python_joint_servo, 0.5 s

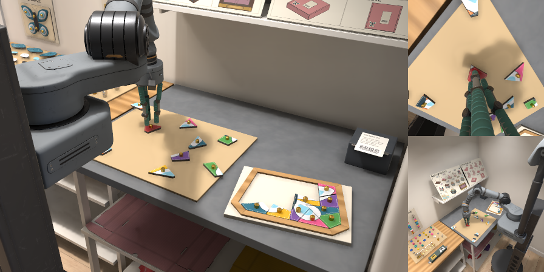R joints 21 -53 64 89 -9 31 -65, 554 165 47, 1 0 -100, 100 0 1, 24. Torso joints 860. Base. Camera -350 -589 666, 74 45 -50, 52 -85 1
arm.servo_j([0.358, -0.929, 1.109, 1.559, -0.153, 0.547, -1.127])
arm.gripper.move(0.024)
torso.move(0.860)
base.move(0.000, 0.000, 0.000)

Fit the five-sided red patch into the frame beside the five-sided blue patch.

arm.servo_j([0.351, -0.921, 1.153, 1.537, -0.147, 0.520, -1.121])
